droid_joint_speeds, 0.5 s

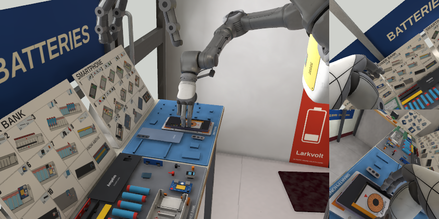R joints 62 52 -82 118 78 -41 -14, 511 -59 898, -1 0 -100, 0 100 0, 60, tips 13 14 134, 25 89 136, 7 91 136, -11 43 72. L joints 16 94 26 117 94 -94 33, 484 505 1346, 0 0 -100, -100 0 0, 104, tips 9 10 133, 25 -112 135, 6 -113 135, -11 -113 131. Torso joints 791. Base. Camera 299 1017 1464, 25 -87 -43, -96 -27 -1

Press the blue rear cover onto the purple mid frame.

[0.18, -0.27, 0.02, -0.37, 0.25, -0.04, -0.14, 0.25, -0.002, -0.011, -0.002, 0.000, 0.001, 0.000, 0.000, -0.002, 0.000, 0.000, 0.000, 0.000, 0.00, 0.00, 0.01, 0.00, 0.00, -0.01, 0.00, 0.00, 0.000, 0.000, 0.000, 0.000, 0.000, 0.000, 0.000, 0.000, 0.000, 0.000, 0.000, 0.000, -0.001, 0.000, 0.000, 0.000]
